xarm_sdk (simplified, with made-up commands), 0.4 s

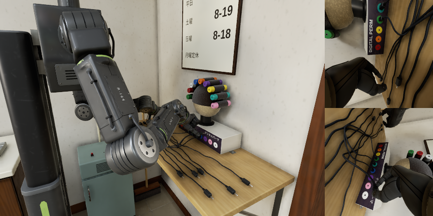R 505 -117 103, 61 -32 -73, 47 88 0, 3, tips 13 28 104, 14 49 105, 5 38 53, -8 36 47, -18 35 43. L 462 196 66, 9 67 -73, -99 14 0, 10, tips 13 -23 105, 12 -55 105, 6 -37 62, -9 -34 56, -18 -33 49. Base. Camera 43 -704 444, 43 86 -29, 89 -45 -2
right.set_servo_cartesian([504.9, -117.2, 102.6, -179.8, 43.3, 152.3])
right.set_gripper_position(30)
right.move_thumb(13.1, 27.9, 104.1)
right.move_index(14.0, 48.7, 105.0)
right.move_middle(5.4, 38.0, 52.7)
right.move_ring(-8.3, 36.5, 46.9)
right.move_little(-18.3, 35.5, 43.1)
left.set_servo_cartesian([461.5, 195.5, 65.7, 180.0, 42.7, -98.0])
left.set_gripper_position(107)
left.move_thumb(13.0, -23.3, 104.7)
left.move_index(12.5, -55.4, 105.2)
left.move_middle(5.6, -36.6, 62.0)
left.move_ring(-8.6, -34.0, 55.8)
left.move_little(-17.9, -33.3, 49.5)
base.move(0.0, 0.0, 0.0)

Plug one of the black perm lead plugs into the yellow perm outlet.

right.set_servo_cartesian([513.9, -82.5, 68.2, -179.9, 42.8, 172.2])
right.set_gripper_position(3)
right.move_thumb(14.0, 37.1, 101.5)
right.move_index(14.9, 39.6, 101.7)
right.move_middle(5.4, 38.0, 52.5)
right.move_ring(-8.3, 36.6, 46.6)
right.move_little(-17.8, 35.0, 43.7)
left.set_servo_cartesian([458.2, 203.5, 44.6, 179.9, 42.8, -90.1])
left.set_gripper_position(105)
left.move_thumb(13.7, -22.6, 104.7)
left.move_index(12.1, -55.6, 105.3)
left.move_middle(5.5, -36.5, 61.5)
left.move_little(-18.5, -33.4, 48.8)
